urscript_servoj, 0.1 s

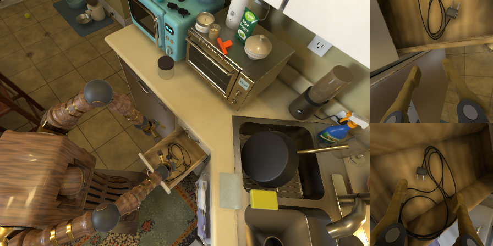R joints 97 -20 38 55 -27 -25 -60, 511 193 703, 17 47 -86, 96 12 26, 100. L joints 136 4 -10 123 27 9 -79, 426 355 767, 34 20 -92, -61 -70 -37, 48. Torso joints 263. Camera 553 -80 1803, 2 44 -90, 100 7 5
servoj([1.6893, -0.3456, 0.6575, 0.9526, -0.4757, -0.4284, -1.0439]) # right
rq_move(0) # right
servoj([2.3758, 0.0623, -0.1793, 2.1454, 0.4730, 0.1638, -1.3763]) # left
rq_move(131) # left
set_torso([0.263])

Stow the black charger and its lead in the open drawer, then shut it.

servoj([1.7092, -0.3442, 0.6532, 0.9733, -0.4740, -0.4306, -1.0329]) # right
